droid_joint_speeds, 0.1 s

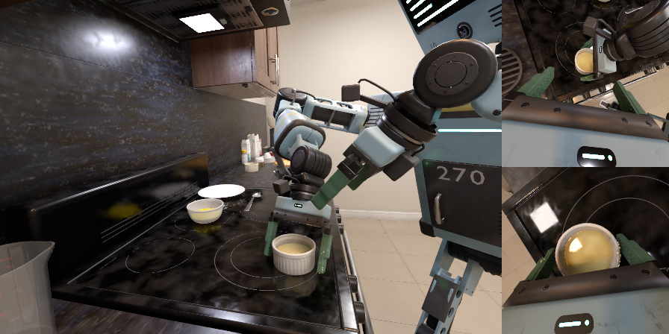R joints -44 141 50 114 -110 43 59, 536 -168 19, 43 20 -88, 42 -91 0, 109. L joints 103 17 -62 95 -97 75 -1, 515 -71 184, 15 -63 -76, -97 -25 1, 110. Torso joints 438. Camera 831 193 304, -48 -86 -19, -86 50 -5

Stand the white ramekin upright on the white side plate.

[0.00, 0.00, 0.00, 0.00, 0.00, 0.00, 0.00, 0.37, 0.00, 0.00, 0.00, 0.00, 0.00, 0.00, 0.00, 0.00, 0.000]
